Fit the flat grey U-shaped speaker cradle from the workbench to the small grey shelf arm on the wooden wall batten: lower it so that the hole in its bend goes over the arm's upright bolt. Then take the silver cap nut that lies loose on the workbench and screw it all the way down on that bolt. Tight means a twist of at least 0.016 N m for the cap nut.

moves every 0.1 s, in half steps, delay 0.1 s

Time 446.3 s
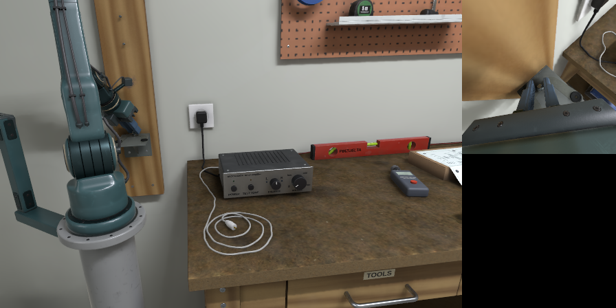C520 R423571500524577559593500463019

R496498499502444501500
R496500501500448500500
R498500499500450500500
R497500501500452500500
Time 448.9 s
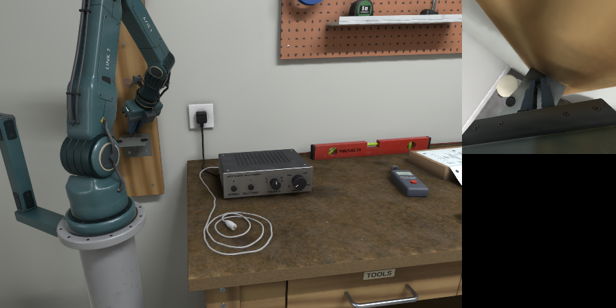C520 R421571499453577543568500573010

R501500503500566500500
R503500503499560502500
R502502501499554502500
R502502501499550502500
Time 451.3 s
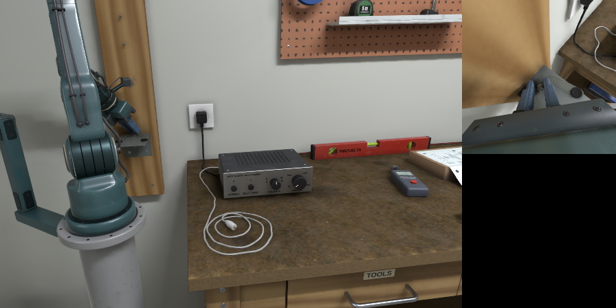C520 R423571500530577557588500453019

R496500501500440500500
R497500501500444500500
R497498501500448500500
R497498501500450500500
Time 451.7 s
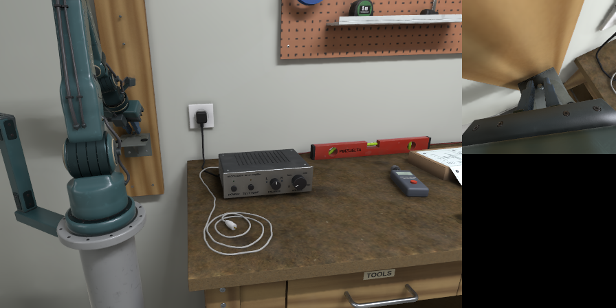C520 R423571500505577564600500492019

R496500499500450500500
R496500499500450500500
R496500499500448500500
R496500499500446500500
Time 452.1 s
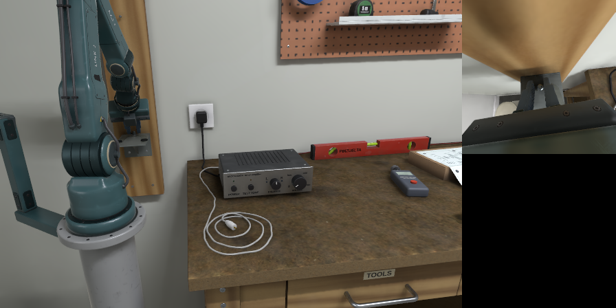C520 R422571500483577562596500527019

R496500499500442500500
R496500499500434500500
R496500499500432500500
R497500497502442501500
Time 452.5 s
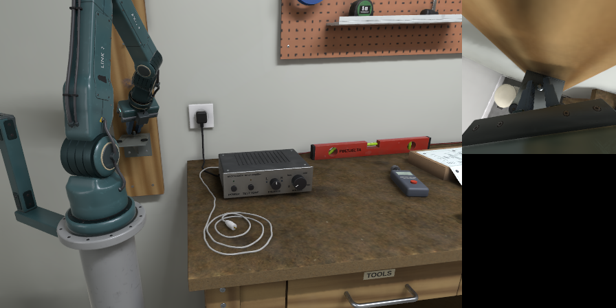C520 R422571500459577549576500564019

R497500497502458501500
R499500497500476500500
hold
hold
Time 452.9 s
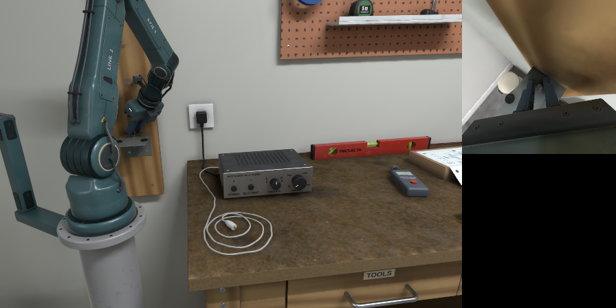C520 R421571499447576537557500582019

hold
R499502502500502500489
R499502502500504500500
R500500500500514500500
R502500501500528500500
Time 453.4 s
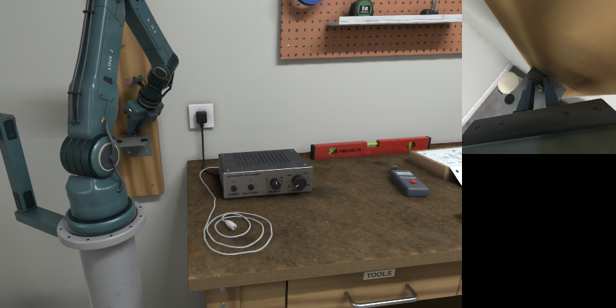C520 R421571499448577538559500581019

R501500503500548500500
R503500503500564500500
R503500503500566500497
R503500503499562502500
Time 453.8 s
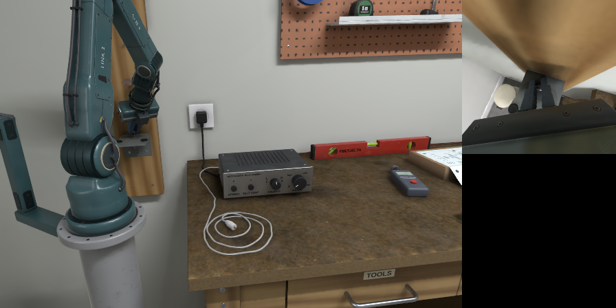C520 R422571500465576554584500555010

R503500503497556501500
R502500501497552501500
R502500501500550500500
R502500501499548502500
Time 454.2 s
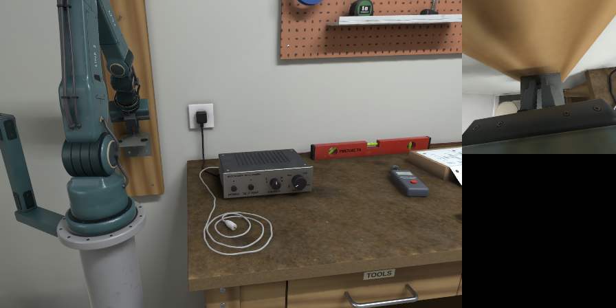C520 R422571500488577563598500519010

R502500501499548502500
R502502501499550502500
R503502499499552502500
R503500499499556502500
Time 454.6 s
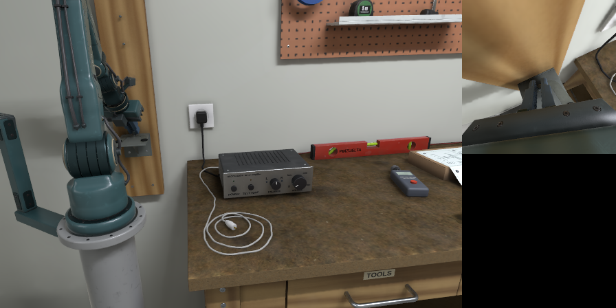C520 R423571500511576564599499484010

R503500499499562502500
R503500499499564502500
R503500499499554502500
R501500498500538500500
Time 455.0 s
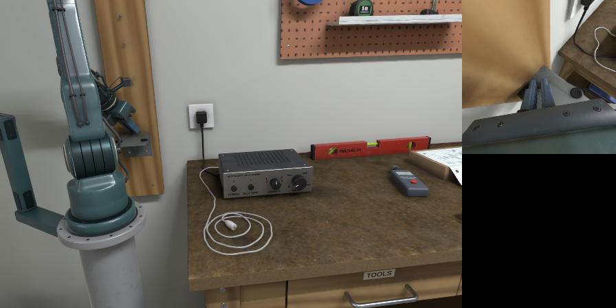C520 R424571500536577553583500445010

R500500500500522500500
R498500499
hold
hold
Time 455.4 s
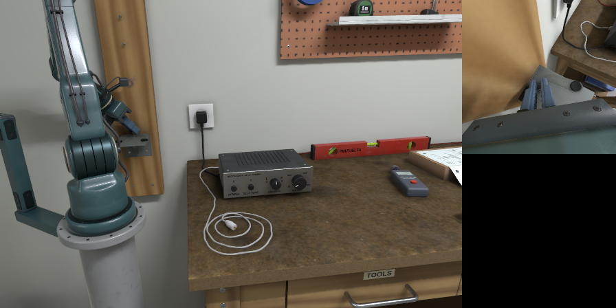C520 R424571500543576548575499434010

R498500499499498502509
R497500501499496502500
R497500501499486502500
R497500501500472500500
R500502500500456500500
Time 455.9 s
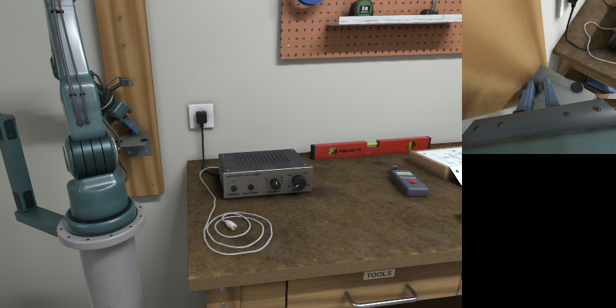C520 R424571500540577550579500438019

R497500501500442500500
R497500501499436502500
R497500501499438502500
R496500501500446500500
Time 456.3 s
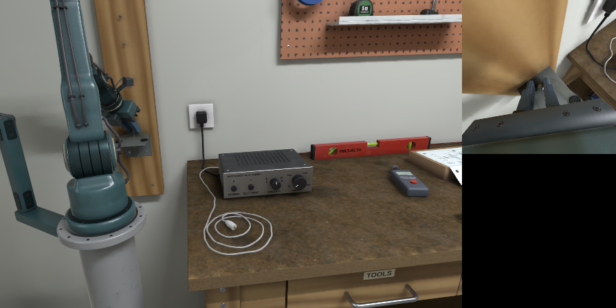C520 R423571500517577562597500474019

R496500501500448500500
R496500499500450500500
R498500499500452500500
R496500499500452500500
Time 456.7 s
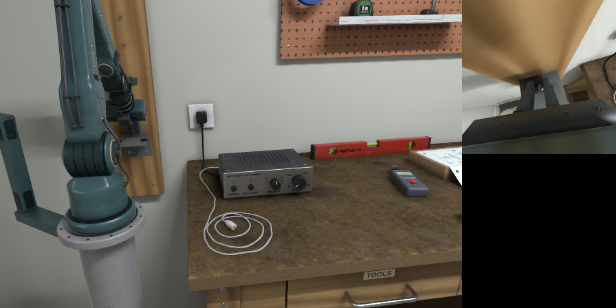C520 R422571500494577564600500510019

R496500499500448500500
R496500499502444501500
R496500499502440501500
R496500499500434500500
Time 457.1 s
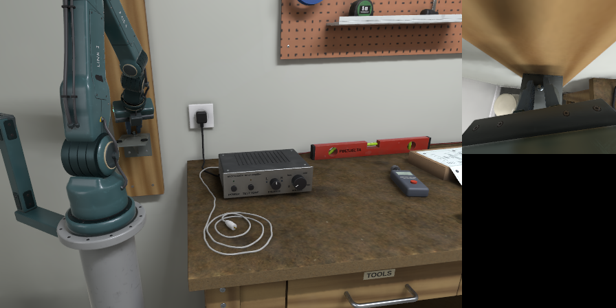C520 R422571500471577557589500545019

R497498497500432500500
R497500497500442500500
R499500497500458500500
R498500499500478500500
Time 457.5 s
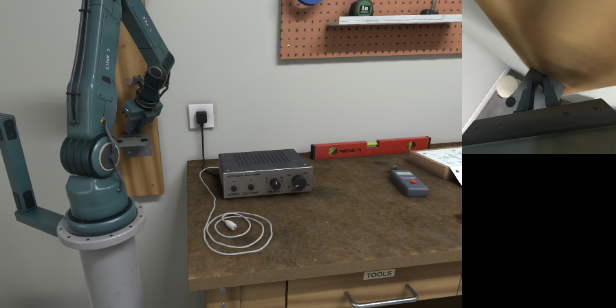C520 R421571500450577540562500578019

R500500500
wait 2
R500500500500500500489
R500500500500504500500
R500500500500514500500
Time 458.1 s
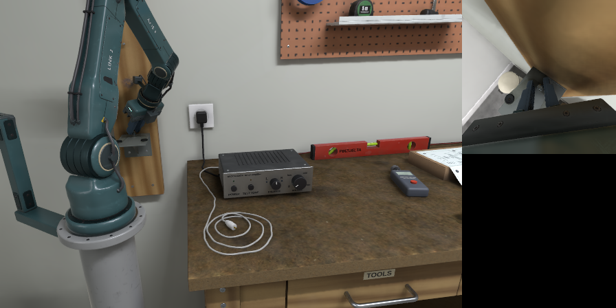C520 R421571499447577537558500582019

R500500500500528500500
R501500503500548500500
R503500503500562500500
R503500503500566500500
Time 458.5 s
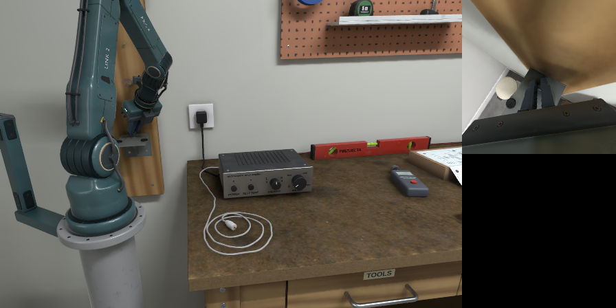C520 R421571500456577546572500569009

R503500503499562502500
R504502501499556502500
R504502501497552501500
R504502501497550501500
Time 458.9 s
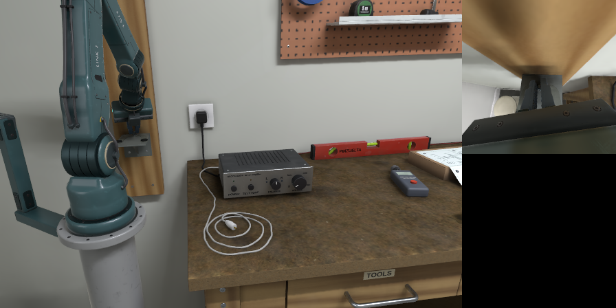C520 R422571500480576561595500532009

R504502501499548502500
R502502501500548500500
R502502501500550500500
R504502499499552502500
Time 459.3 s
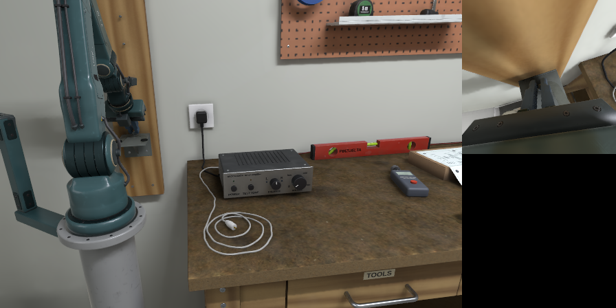C520 R423571500502577564600500497009

R503502499499556502500
R504502499499562502500
R503502499499564502500
R503502499499554502500
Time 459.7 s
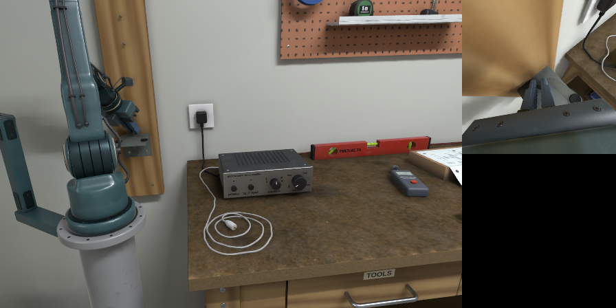C520 R424571500527577559591499459009

R501502498500538500500
R500502500500520500500
hold
R500502500501500503500
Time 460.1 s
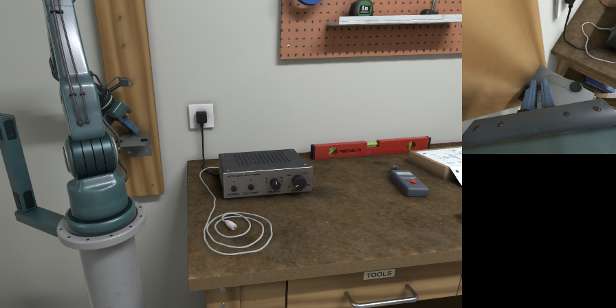C520 R424571500543576548575499434009

hold
R500502500499500502500
hold
hold
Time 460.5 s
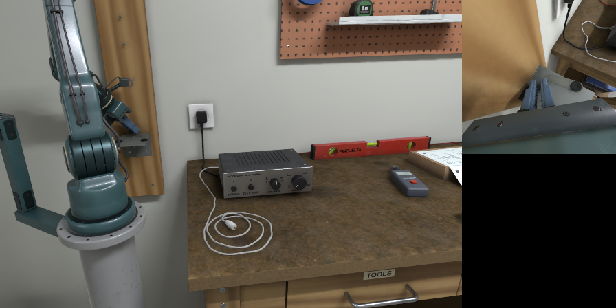C520 R424571500542576549575500434009

R500502500500498500510
R500502500500496500500
R499502502500488500500
R499500502500474500500
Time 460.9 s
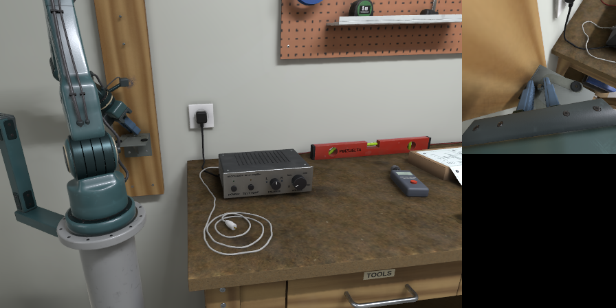C520 R424571500542577549576500435019

R497500501500456500500
R497500501500442500500
R497500501500438500500
R496498501500440500500
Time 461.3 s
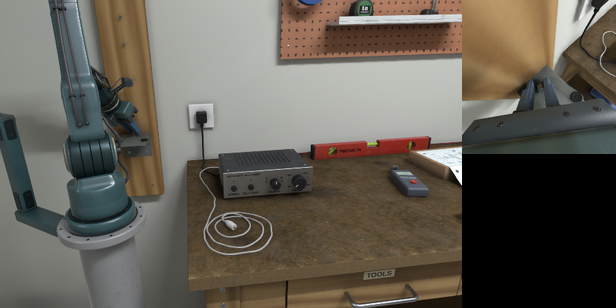C520 R424571500524577560593500463019

R496498501500444500500
R496500501500448500500
R498500499500450500500
R498500499500450500500
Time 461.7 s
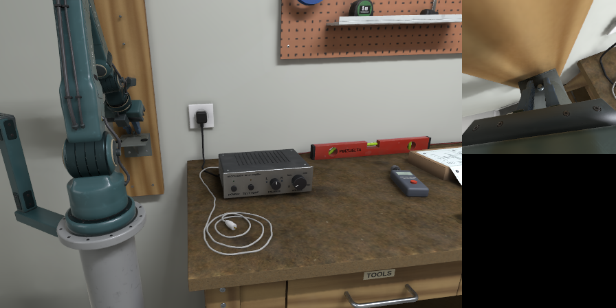C520 R423571500500577564600500501019

R498500499500450500500
R496500501500450500500
R496498499500444500500
R496498499500440500500
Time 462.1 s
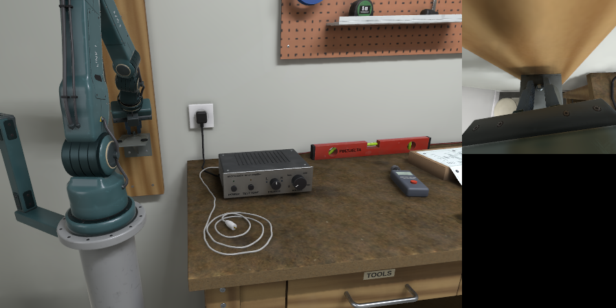C520 R422571500478577560594500535019

R497500497500434500500
R495500496500432500500
R497500497500442500500
R498500499500458500500
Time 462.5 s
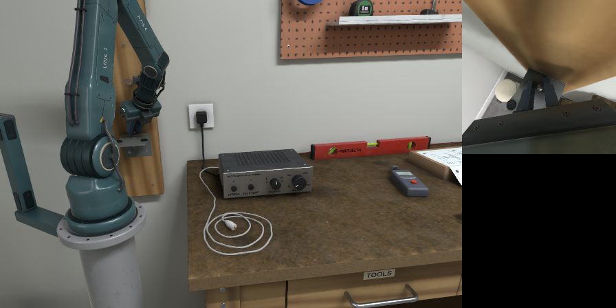C520 R422571500453577544568500573019

R498502499500478500500
hold
hold
hold
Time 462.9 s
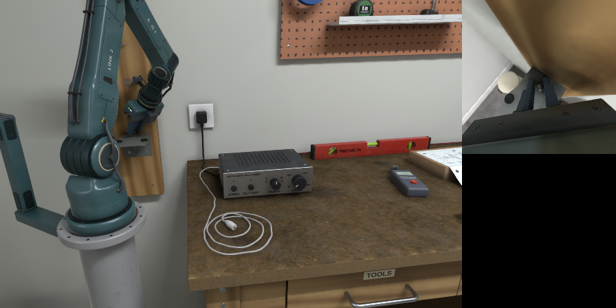C520 R421571499448577537558500582019

R500500500500500500489
R500498500500504500500
R500498500500514500500
R499500502500528500500
R501500503500546500500
R503500503499562502500
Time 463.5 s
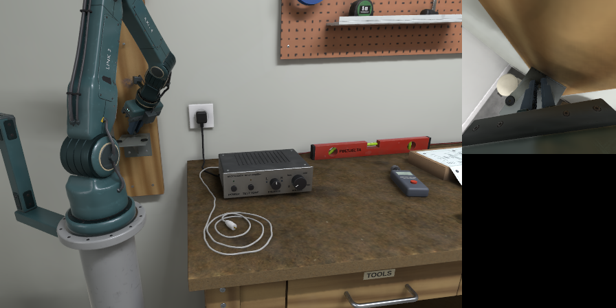C520 R421571499452577542565500576010

R503500503499566502497
R503500503500562500506
R503502503500556500500
R503502503499554502500
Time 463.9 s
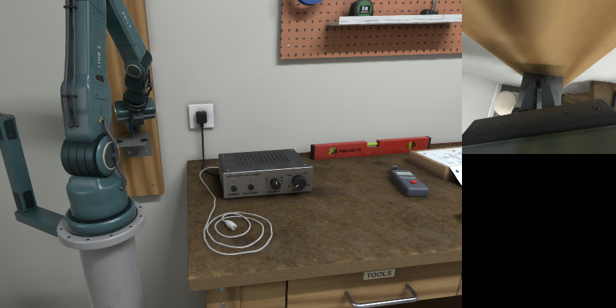C520 R422571500474577558591500541010

R504502501499550502500
R502502501500548500500
R502502501500548500500
R504502501499550502500
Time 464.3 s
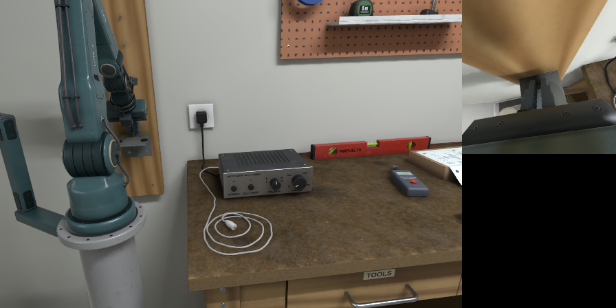C520 R423571500496576564600500506010

R504502501499552502500
R504502501499556502500
R504502499499562502500
R504502499499564502500
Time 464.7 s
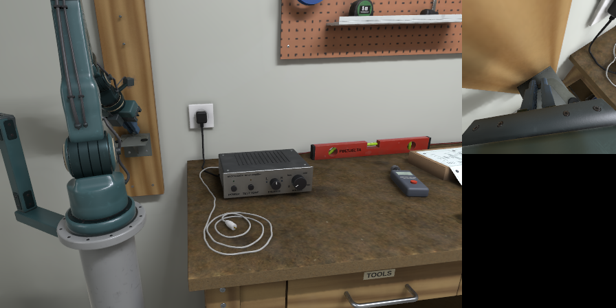C520 R423571500520577561595500470010

R503502499500554500500
R502502501500540500500
R500502500500522500500
hold
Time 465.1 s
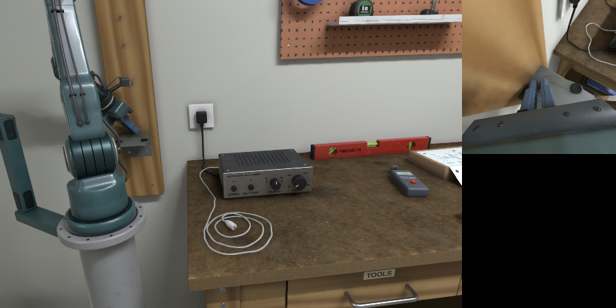C520 R424571500541577550577500437010

hold
R500502500499498502510
R500502500499496502509
R499502502500486500500
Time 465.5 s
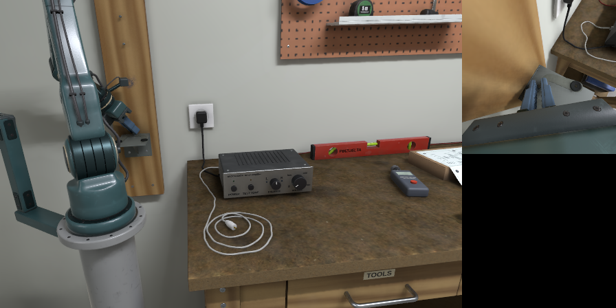C520 R424571500543577548575500434010

R499502502500474500500
R499500502500456500500
R497498501500442500500
R496500501500438500500
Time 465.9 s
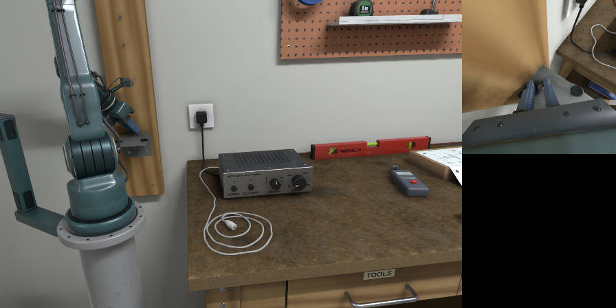C520 R424571500533577555586500448019

R496500501500440500500
R496500501500444500500
R497498501500448500500
R498500499500450500500
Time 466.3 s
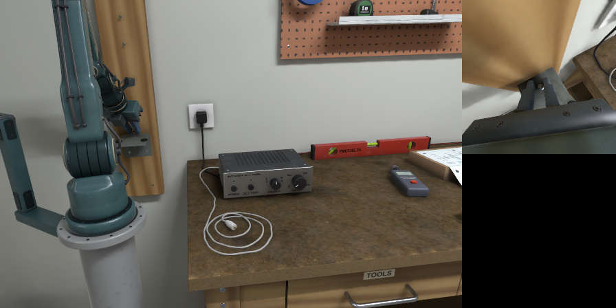C520 R423571500508577564599500488019

R498500499500452500500
R496500499499452502500
R496500499499448502500
R496500499500444500500
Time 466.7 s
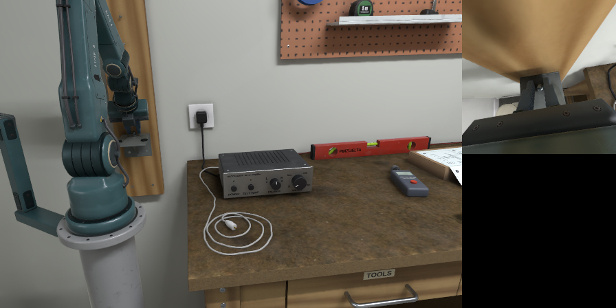C520 R422571500486577562598500522019

R496500499502440501500
R496500499502434501500
R497500497500430500500
R497500497500442500500
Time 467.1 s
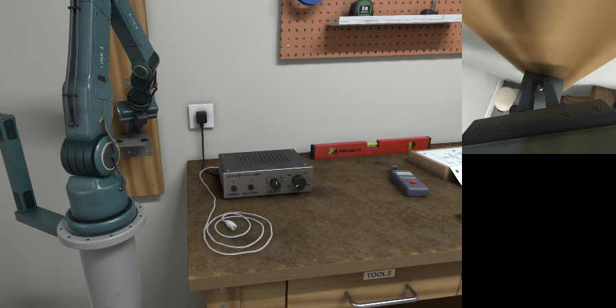C520 R422571500461576552580500560019

R497500497500458500500
R498500499500478500500
hold
hold
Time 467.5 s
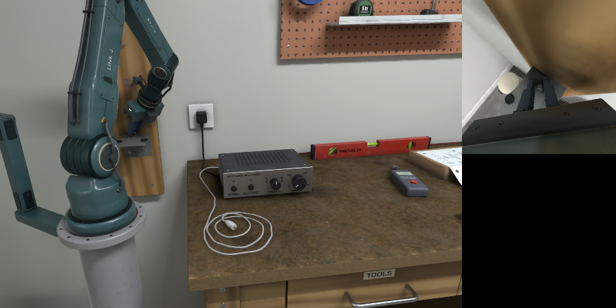C520 R421571499447577537558500582019

hold
R500500500500500500489
R498500499500504500500
R500500500500514500500
R500500500500528500500
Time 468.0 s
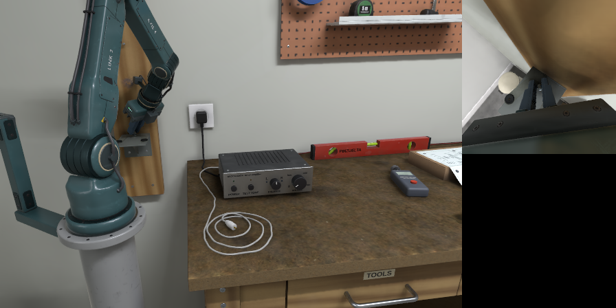C520 R421571499448577538559501581010

R501500503500546500500
R501500503500562500500
R503500503500566500500
R503500503500562500500
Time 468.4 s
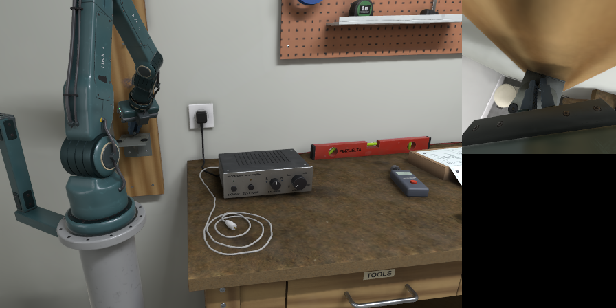C520 R422571500465577554583500555009

R504500501499556502500
R502502501499552502500
R502502501497550501500
R502502501497548501500
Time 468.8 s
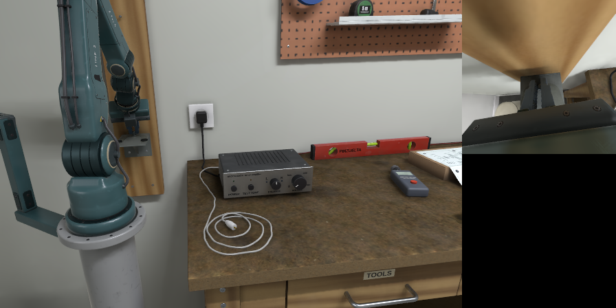C520 R422571500488576563598500519009

R503502499499548502500
R503502499499550502500
R503502499499554502500
R503502499499558502500
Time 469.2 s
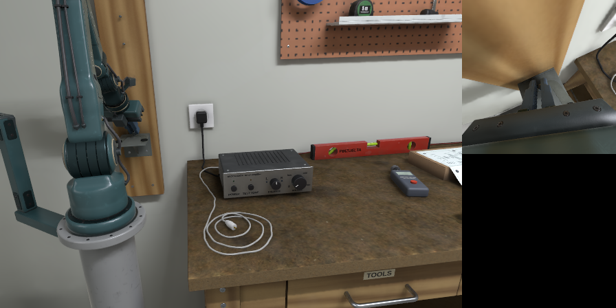C520 R423571500510576564599500484009

R503502499500562500500
R503502499499564502500
R503502499499554502500
R501502498499538502500
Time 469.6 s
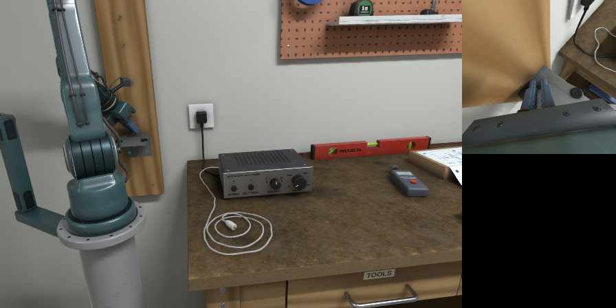C520 R424571500536576554583500444009

R501500498499520502500
hold
hold
R498500499500498500510
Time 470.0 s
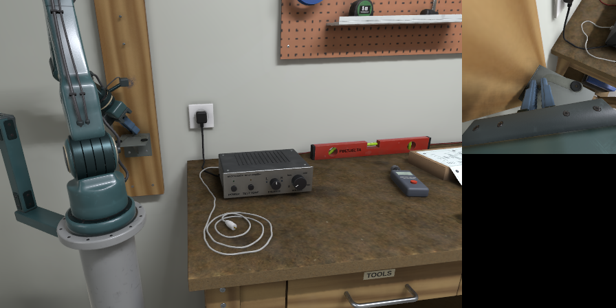C520 R424571500542576548575500434009

R498500499500496500500
R498500499500486500500
R498500499500474500500
R499500502500456500500
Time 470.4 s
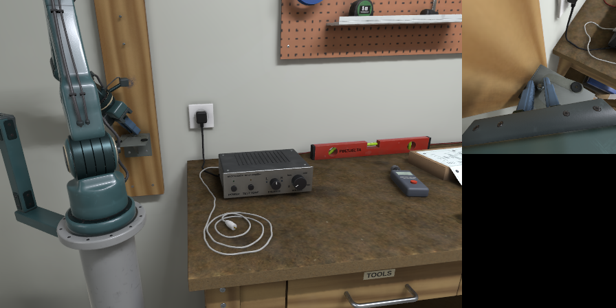C520 R424571500539576551579500439019

R497500503500442500500
R497500501500438500500
R496500501500440500500
R497500501500444500500
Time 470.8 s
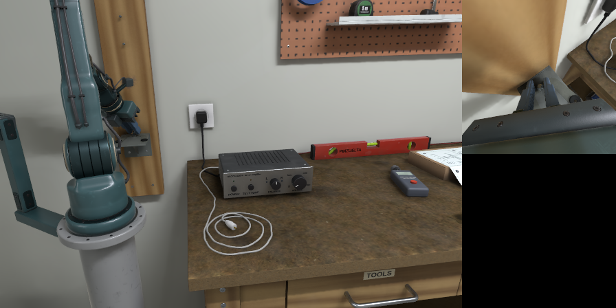C520 R423571500517576562596500474019

R498500499500448500500
R498500499500450500500
R496500499500452500500
R496500501500450500500
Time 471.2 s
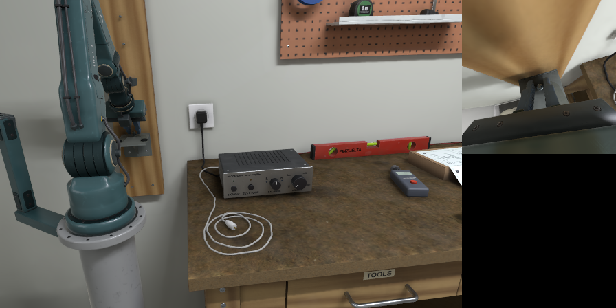C520 R423571500494576564600500510019

R496500501500448500500
R496500499500444500500
R496498499500442500500
R496500499500434500500
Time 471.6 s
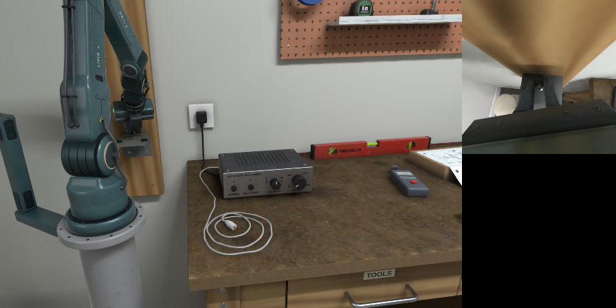C520 R422571500471577557589500545019

R496500499500430500500
R497500497500442500500
R497500497500458500500
R499500497500478500500
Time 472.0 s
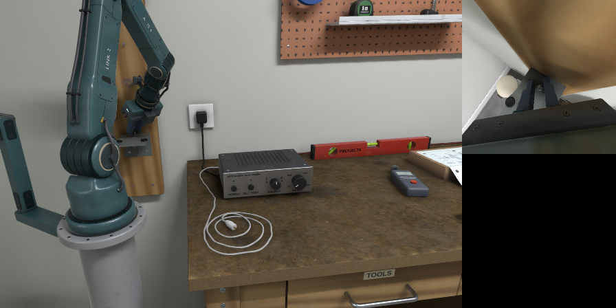C520 R421571499450577540563500578019

hold
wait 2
R500502500500502500489
R499502502500504500500
R499500502500514500500
